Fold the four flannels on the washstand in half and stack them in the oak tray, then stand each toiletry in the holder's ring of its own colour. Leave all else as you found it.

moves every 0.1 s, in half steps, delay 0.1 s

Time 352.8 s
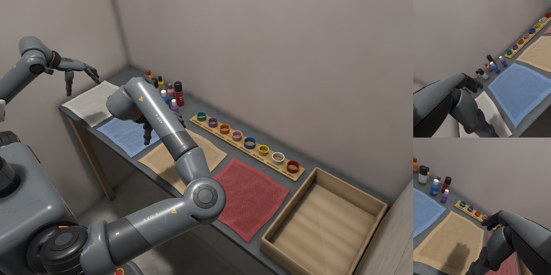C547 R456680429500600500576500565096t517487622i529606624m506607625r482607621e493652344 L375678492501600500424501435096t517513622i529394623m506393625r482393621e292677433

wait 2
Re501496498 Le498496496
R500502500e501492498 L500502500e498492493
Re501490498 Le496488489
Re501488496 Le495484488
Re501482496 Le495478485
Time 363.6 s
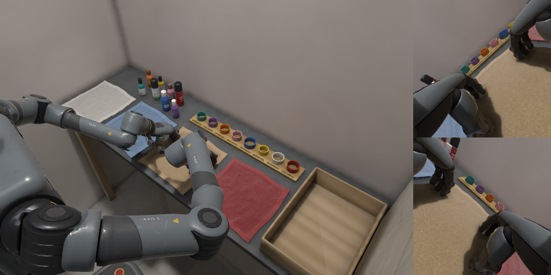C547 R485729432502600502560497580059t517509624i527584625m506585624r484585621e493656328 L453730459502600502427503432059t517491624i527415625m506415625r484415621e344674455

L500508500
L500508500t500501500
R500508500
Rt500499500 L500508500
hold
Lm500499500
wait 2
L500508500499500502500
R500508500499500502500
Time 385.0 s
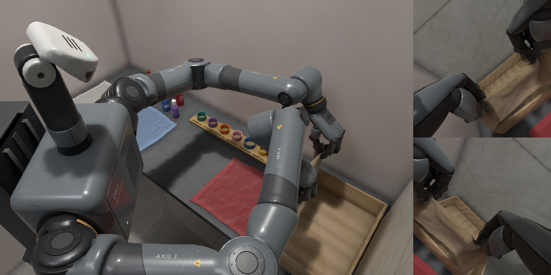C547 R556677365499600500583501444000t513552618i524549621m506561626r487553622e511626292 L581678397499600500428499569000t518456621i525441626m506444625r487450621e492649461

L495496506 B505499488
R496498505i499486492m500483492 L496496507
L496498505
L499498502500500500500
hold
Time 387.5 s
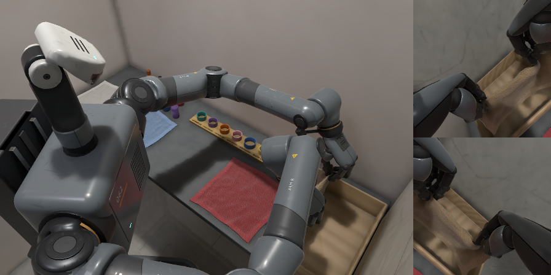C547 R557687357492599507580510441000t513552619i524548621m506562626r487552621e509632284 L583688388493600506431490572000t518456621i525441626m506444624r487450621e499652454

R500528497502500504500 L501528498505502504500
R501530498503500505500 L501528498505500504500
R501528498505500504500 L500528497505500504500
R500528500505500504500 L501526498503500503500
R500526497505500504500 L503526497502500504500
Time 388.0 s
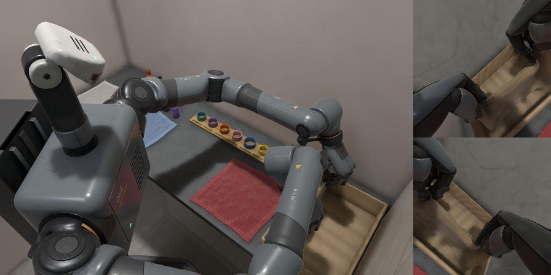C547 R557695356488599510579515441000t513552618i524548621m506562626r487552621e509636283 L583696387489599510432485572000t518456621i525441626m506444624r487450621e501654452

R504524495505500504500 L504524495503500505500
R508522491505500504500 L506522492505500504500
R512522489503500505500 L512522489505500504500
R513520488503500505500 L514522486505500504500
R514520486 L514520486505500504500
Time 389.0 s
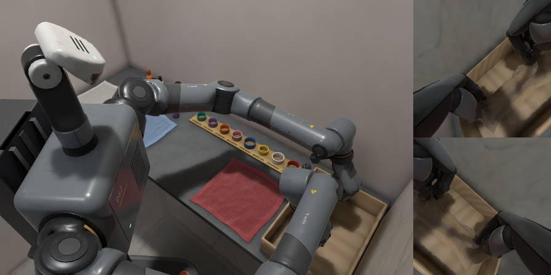C547 R563706351481597516578524442000t513552618i524548621m506561626r487552621e507642281 L590707382481597516434476571000t518456621i525441626m506444624r487450621e508656438

R516518485502500501500 L514516486
R516518487 L514518486
R515518489 L516518487
R512518489 L515518489
R513520488 L513520488
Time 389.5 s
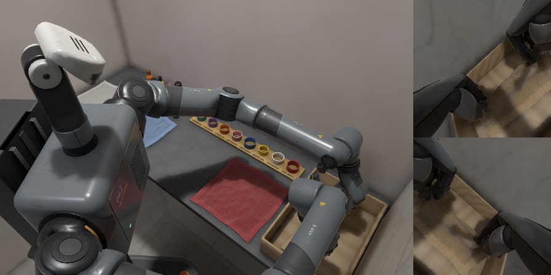C547 R568712347481597517578526443000t513552618i524548621m506561626r487552621e507644280 L594713378481597517434475570000t518456621i525441626m506444624r487450621e511657431

R513520488e496516499 L513520488
R513520488 L513520488
R512520489i499486493 L512520489
R511520491 L511520491
R511520491 L511520491
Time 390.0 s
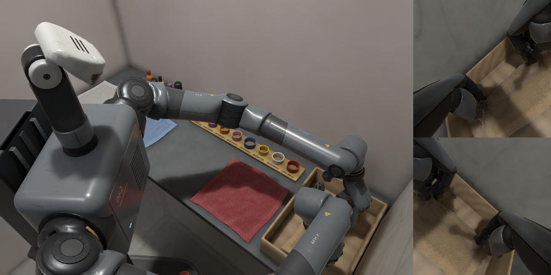C547 R571717344481597517578526443000t513552619i524548621m506561626r487552621e506647281 L598718375481597517434475570000t518456621i525441626m506444624r487450621e512657424

R509518492i499486492 L509518492
R506516492 L508516491
R505514494 L506514492
R507514495 L505512494
R507512495 L504512495
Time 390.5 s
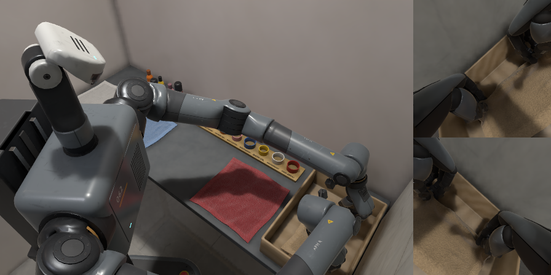C547 R574722342481597517578526443000t513552619i524547621m506561626r487552621e506649282 L600722373481597517433475570000t518456621i525441626m506444624r487450621e513658418

R504510495 L505510497
R503506497 L503506497
R501504498 L501504496
hold
R500502500
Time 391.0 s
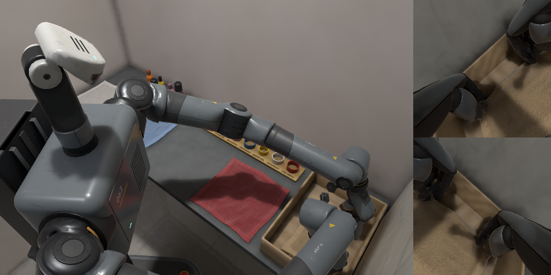C547 R575724341481597517578526443000t513552619i524547621m506561626r487552621e506650282 L601725372481597517433475570000t518456621i525441626m506444624r487450621e514658415

L500500500
hold
hold
hold
Rt508519490i499491496m500485494r500501500 L500500500500500503500t503474486i498523490m500510495r500498500
Rt505501500i500502501m500492497r500504500 Lt500492497i499511496m500503498r499494500
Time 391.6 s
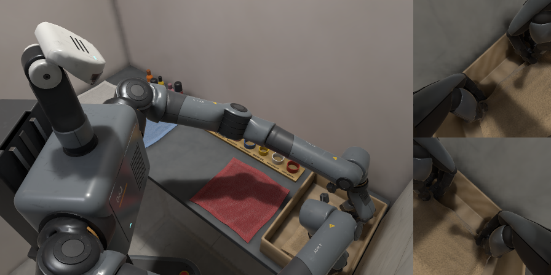C547 R575724341481597517578526443000t513552619i524547621m506561626r487552621e506650282 L601725372481597517433475570000t518456621i525441626m506444624r487450621e514657414

Rt503486504i501510503m500497498r499507500 Lt499507502i500502499m500498500r499492500
Rt503483504i501510502m500498498 Lt498509503i500501499m500498500r499493500
Rt504482505 Lt498510503m500498500
Rt503489503r500502500 Lt499508502i500500499m500498500r500498500
R501500498499500502500t501494501i500505501m500504501r500504500 Lt500507500i500496499m500496500r500496500
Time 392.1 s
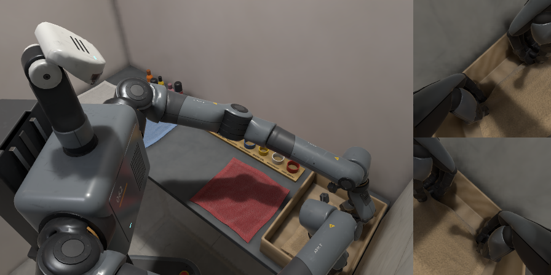C547 R575724341481597517578526443008t516534624i525558624m506559624r486559621e506650282 L601725372480597517434474570007t517465624i525442625m506441625r486441621e514657414

Rt500499499i500503500m500502500r500502500 L501498498t500501500i500499500m500499500r500499500
R501498498t500496499i501507500m500507500r499506500 Lt500504499i501494500m500495500r499494500
Rt500499500i500501500m500501500r500501500 L501500498t500500499i500498501m500498500r500498500
Rt500494500i501506500m500506500r499506500 L503500500t500506499i501493500m500493500r499492500
R501500498t500497500i500502500m500502500r500503500 L504500498t500501500i500498500m500498500r500498500
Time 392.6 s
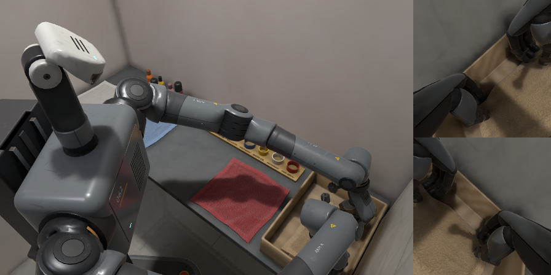C547 R575724341480597516578526443017t517530624i525564624m506564625r486564621e506650283 L602725372480597517434474570017t517470623i525436625m506437625r486436621e514657412

Rt500492500i501508500m500508500r499508500 Lt500506500i501494500m500494500r499494500
R501500498t500493500i501507500m500507500r499507500 L501498498t500507500i501493500m500493500r499494500
R501500498 L501498498
L501500498
R501498498 L500500497502502501500
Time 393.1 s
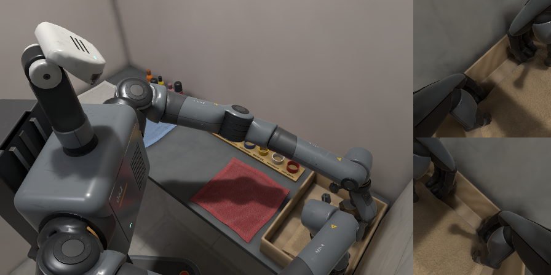C547 R575724341480597516578526443035t517521624i526572624m506572624r485573621e506650283 L602725372480597517434474570034t516478623i526428625m506427625r485428621e515656411

Lr500499500
R501496498 L500496500500500500500
R500492500 L502492501
R499484502 L502484501
R500478500 L500478500
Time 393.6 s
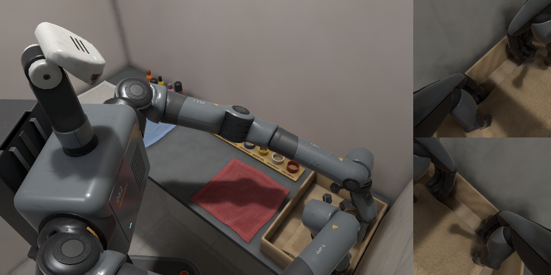C547 R576722340480597517578526443036t517521624i526573624m506573624r485573621e506649282 L603723372480596517434474571036t516479623i526427625m506427625r485427621e515655410

R501472498 L500472500
R500468500 L498470499
R500468500 L500468500
R500468500 L499468502
R499468502 L499466502
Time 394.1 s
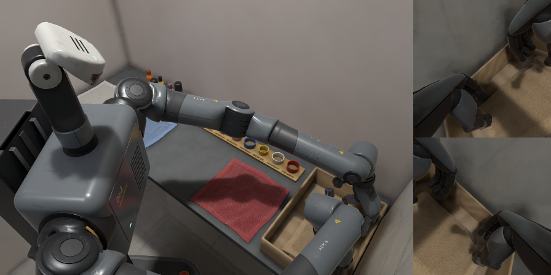C547 R576715340480597516578526443036t517521624i526573624m506573624r485573621e507645281 L602716371480596517434474571036t516479623i526427625m506427625r485427621e515653414

R497468503498500499500 L499468502498500499500
R497468503497500497500 L497468503497500497500e499490528
R497468503497500497500t500498500i500502500m500502500r500502500 L496468505495500496500t500502500i500498500m500498500r500498500
R495468506497500495500m500503500 L495468506495500496500
R493468505495500493500t500498500m500502500 L492468506495500496500t500503500i500498500m500498500r500498500
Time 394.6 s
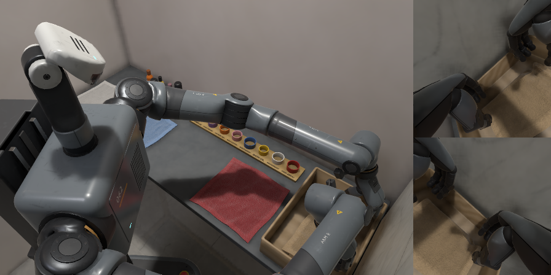C547 R575706341482597515578523442037t517520624i526574624m506574624r485574621e507641279 L602707372482597515434477571038t516480623i526426625m506426625r485426621e515652422

R493468505494500495500t500496500i500503500m500503500r500503500 L492468506495500493500t500504500i500497500m500497500r500497500
R492468506494500495500t500498500m500502500 L492468506495500493500t500502500i500498500m500498500r500498500
R491468508495500493500t500495500i500505500m500505500r500505500 L492470509494500495500t500505500i500495500m500495500r500495500
R489470509494500492500t500498500i500502500m500502500r500502500 L491470508492500494500t500502500i500498500m500498500r500498500
R492472509494500492500t500495500i500505500m500505500r500505500 L492472506494500492500t500505500i500495500m500495500r500495500
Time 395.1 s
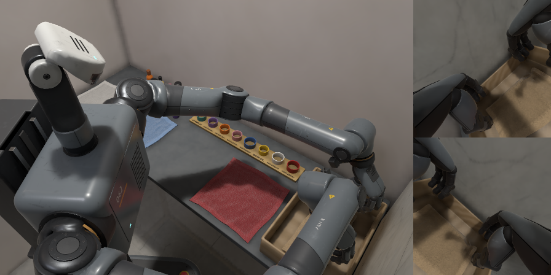C547 R573697343488599510579515441046t517515624i526578624m506579625r485579621e508635279 L600699374488599510433484572047t516485623i526422625m506421625r485421621e512652432

R494476508494500495500t500498500i500501500m500501500r500501500 L492476506495500493500t500502500i500499500m500499500r500499500
R493482505495500496500t500494500i501506500m500506500r499506500 L495482506495500496500t501506500i501494500m500495500r500495500
R495488503497500497500m500504500 L496488505m500496500r500496500
L497496503498500499500
R500498500i500501500 Li500499500
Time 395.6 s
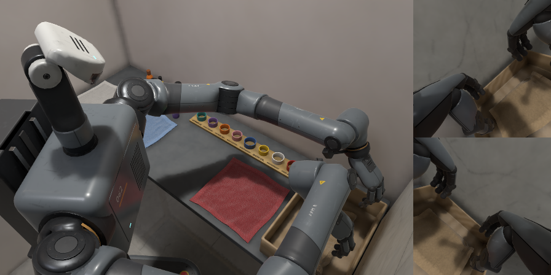C547 R571692344493600505580509441058t517509624i527584624m506584625r484585621e508633280 L598694375492600506432490573059t517491623i527416625m506416625r484416621e510652436

hold
hold
B497500501
B487500506
B472500514
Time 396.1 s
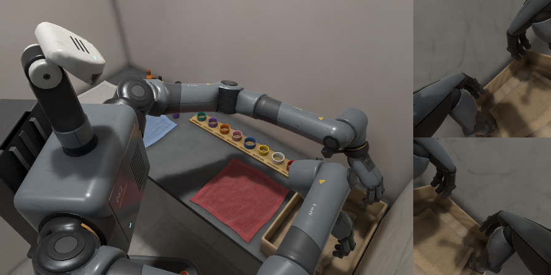C547 R570693345492600505580510441060t516509624i527585624m506585625r484585621e506633281 L597694376492600506432490572060t517492623i527415625m506415625r484415621e508653437

B458499521
R485490505 B448499525
B444499527
R486492501500500497500 B444499526
L496496499500498500500 B448499524
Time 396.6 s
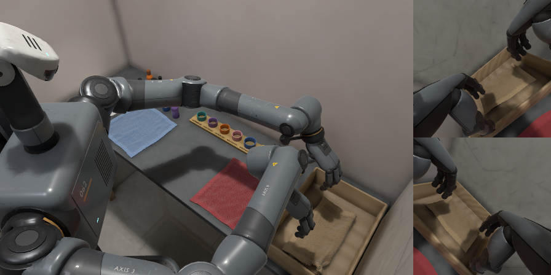C547 R542691360493600505585508449060t516509624i527585624m506585625r484585621e486633290 L565693394493600505425491566060t517492623i527415625m506415625r484415621e473653446

B457499519
R517512496 L517512496 B472500513
L513510498 B487500505
R504504498
hold
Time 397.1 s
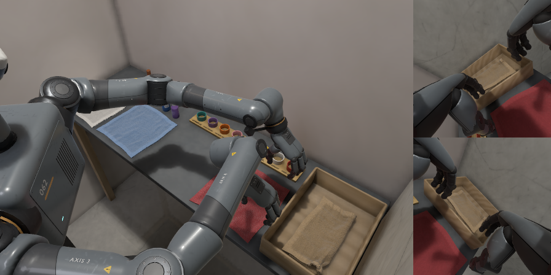C547 R529692365492600504587509452060t516509624i527585624m506585625r484585621e475633293 L552693400492600505422491562060t517492623i527415625m506415625r484415621e456653448

hold
hold
hold
R495500503t500501500i500499500m500499500r500499500 L496500502t500499500i500501500m500501500r500501500
R493504505500502500500 L496504505500502500500
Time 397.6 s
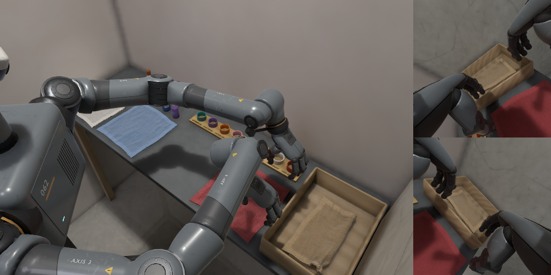C547 R529693366492600504587509452059t517509624i527585624m506584625r484585621e476633293 L551694400492600505422491562059t517491623i527416625m506415625r484415621e456653448

R489506509498504499500 L494506508498504499500
R485506511500504497500 L491506511498504499500
R480508514500504497500 L487508512500504497500
R479512516498506499500 L486512514500506497500
R476514519498506499500 L484514515498506499500
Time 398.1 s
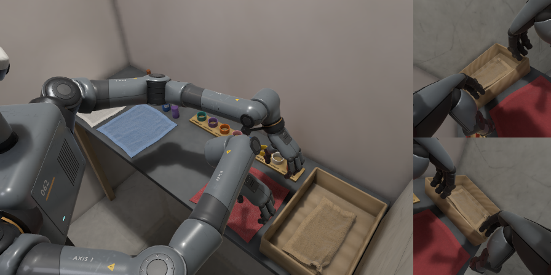C547 R525695369494600504585507448058t517509624i527584624m506584625r484585621e476634296 L549696403494600504425492565059t517491623i527416625m506416625r484416621e453654452

R475516520500506497500 L484518515497506497500
R475518520498506496500 L483520517497506497500
R475520520497506497500 L481518516498506499500
R476520519498506499500 L484518515498506499500
R477520517498504499500 L484522515500506497500
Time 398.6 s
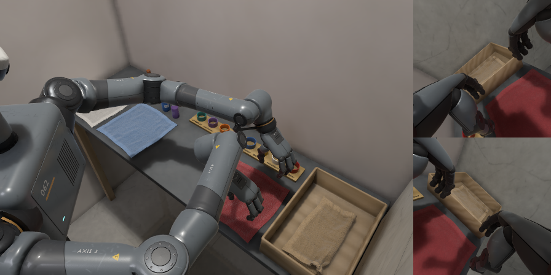C547 R518700374496600503582504444058t517509624i527584624m506584625r484585621e476636302 L545701407496600503428495570058t517491623i527416625m506416625r484416621e448657457

R479522516498504499500 L484522515498504496500
R479522516500504497500 L483522514497504497500
R480522517 L483524514
R480524517498502499500 L484524513498502499500
R481524516497502497500 L484524513498502499500
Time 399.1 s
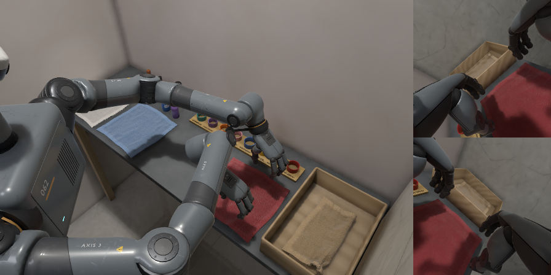C547 R513706379498600502581502441058t517509624i527584624m506584625r484585621e475640307 L540708411498600501431498572058t517491623i527416625m506416625r484416621e443660461

R481526516 L484524515498502499500
R481528516498502499500 L484526515498502496500
R481528516500502497500 L483530514
R483530514500500497500 L484532513498500499500
R487532510498500499500 L487532510
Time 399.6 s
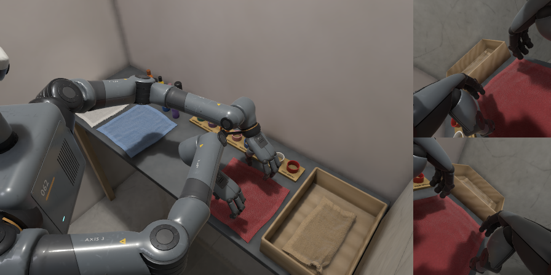C547 R508714383501600500580500440058t517509624i527584624m506584625r484585621e474644313 L536715415500600500432500573058t517491623i527416625m506416625r484416621e437663464

R493532505 L493532505
R497532500 L497534500
R498532499 L500532500
R500530500 L500530500
R500524500e495520503 L498526499
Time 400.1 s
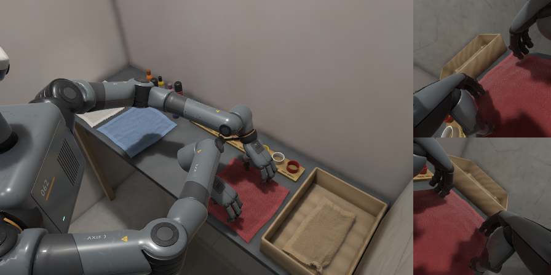C547 R507723383501600499580499440058t517509624i527584624m506584625r484585621e473648315 L535724416500600500432500573058t517491623i527416625m506416625r484416621e436667462

R500520500 L498520499
R497516500 L500514500
R498512499 L500512500
R500506500
hold
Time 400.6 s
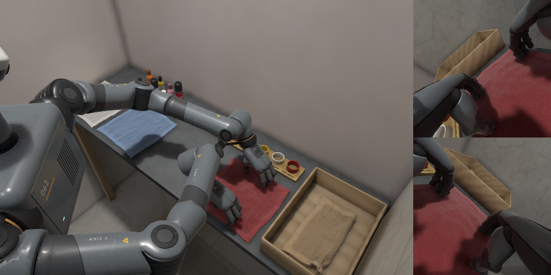C547 R507727383501600499580499440058t517509624i527584624m506584625r484585621e472651316 L535728416500600500432500573058t517491623i527416625m506416625r484416621e436668461

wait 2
R501500498 L500500500
R501504498 L500504500
R500506500 L500506500
R499506502 L500506500
R500506500 L498506499
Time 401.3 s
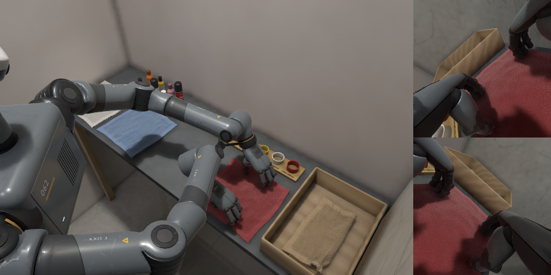C547 R508728383501600500580499440058t517509624i527584624m506584625r484585621e472651316 L535729416500600500431500573058t517491623i527416625m506416625r484416621e436668461

R498506499 L498506499
R498504499 L500506500
R500504500 L500508500
R500506500 L500508500
R500508500 L500508500
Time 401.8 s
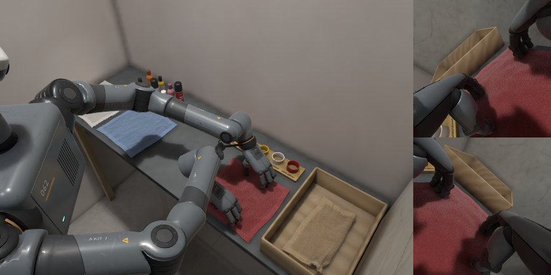C547 R508729383501600500580499440058t517509624i527584624m506584625r484585621e472652316 L535730415501600500432501573058t517491623i527416625m506416625r484416621e436669461

R500508500 Lm500499500
R500508500 L500508500
Lt499499501
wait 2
Rt501500500 Li500499500
Ri500499501 Lt499499500
Rt501505500i500497500m500499500r500495500 Lt500501499i500501500r500502500
Rt501515499i499491500m500496500r501493500 Lt500487499i499508500m500504500r501506500
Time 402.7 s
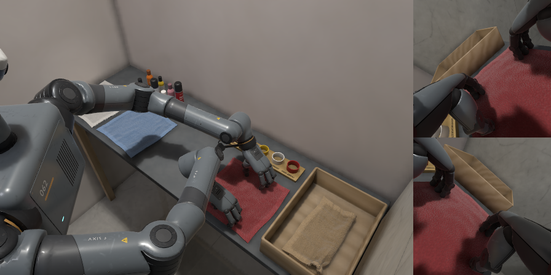C547 R507730383501600500580499440058t517510623i527584625m506584624r484584621e472652317 L535730415501600500431501573058t517491624i527417625m506416624r484416621e436669461

Rt502525497i499485499m500493499 L500510500t502471495i499517498m500509499
R500506500t502528496i499485499m500491499 Lt503462492i498523497m500512498r501506500
Rt502528493i499484497m500488498r500495500 Lt503469491i498522496m500514498r501507500
Rt501514497m500490499r501492500 L499508504t501487496m500512498r501511500
Rt500504499i499492498r501494500 Lt499500501i500505499m500507500r501508500
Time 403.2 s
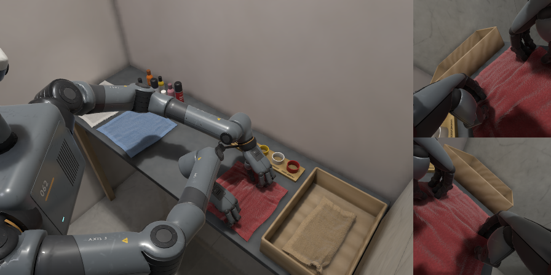C547 R508730383501600499580499440013t519541618i525568623m506573623r485574621e471652316 L536731414501600499432501573005t519455616i525438622m506429623r485427621e436669460

Rt499489504i500502501m500500501r500499500 Lt498513505i500496501m500500501r500501500
Rt498479505i501510502m500505501r500505500 L498506506500500500500t498524506i501487503m500493502r499493500
R497504503t499477504i501511502m500506501r499506500 L498506506t498526505i501484503m500491502r499491500
Rt499480502i501511501m500505501 Lt499522503i501484502m500491502
Rt499483501i501509501m500504501 Lt499517501i501487501m500493501
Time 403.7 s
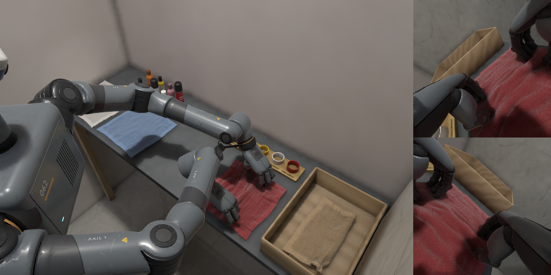C547 R507730383501600499580498440033t517525623i526573624m506576624r485576622e471652317 L535730415502600499432502573031t517475623i526429624m506426624r485424621e436669461

Rt499485501i501508501m500504501 Lt499516501i501489500m500494501
Rt499487501 Lt499513500i501490500
R501508498t500488500 L501510498
Lt500508500
R498508499t500503500i500498500m500499500r500496499 L500508500t500498500i500503500m500500501r500502500
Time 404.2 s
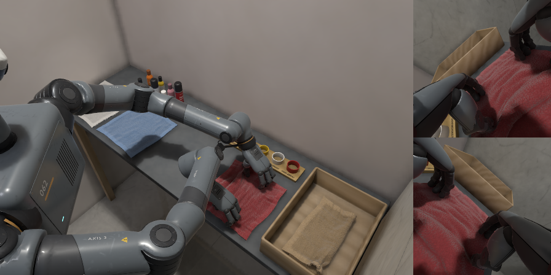C547 R508730383501600500580499440047t517514623i526579625m506578624r485578621e472652317 L535730415501600499431502573050t517487623i527418624m506423624r485422621e436669460

Rt501517498i499491498m500496499r500495499 Lt500496500i500505500m500501500
Rt502530494i499484497m500492499 Lt500495500
R500506500t503537489i498479495m500490497r500498500 L499510502i500505500
Rt502526492i499485497m500490498r500496500 Lt501492500m500502500r500504500
R499506502t501506498i499493499m500493499r501493500 Lt502476496i499512499m500507499
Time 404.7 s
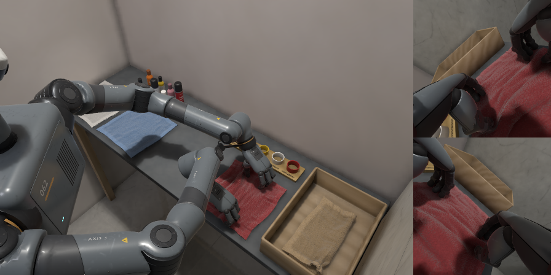C547 R508730383501600499580499440006t519544617i525563622m506570623r485573621e471652317 L535730415501600499432502573048t516486623i527421625m506424624r485424621e436669460

Rt499493504i500499501m500497501r501493500 Lt503463490i498520496m500511497
R499506502t499491504i500500501r501494500 L497508503t504465489i498520496m500512497r500503500
Rt499491504i500501501r500495500 L499508504t502483495m500510499r501507500
Rt499493503i500502501m500499501 L499506504t500502503i500505500r501508500
Rt499493502i500503501r500497500 L499508504t499509505i500502501m500503501r501508500
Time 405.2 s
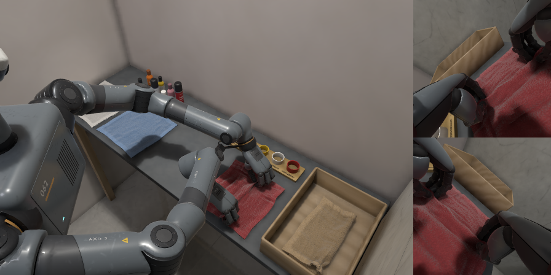C547 R508730383501600499580499440010t518538621i525562623m506567623r486563621e471652317 L535731415501600499432502573001t519454616i525436622m506436622r485431621e436669460

Lt499510505i500501501m500503501r501507500
Rt500494502 Lt499508503r500505500
R499506502i500503502 Lt499506502i500500501r500504500
Rt500494502i500504502m500500501r500501500 Lt499506501i500499500m500501500r500501500
Rt499491502i501507502m500503501r500506501 L498512506t499510502i500495501m500496501r500495500
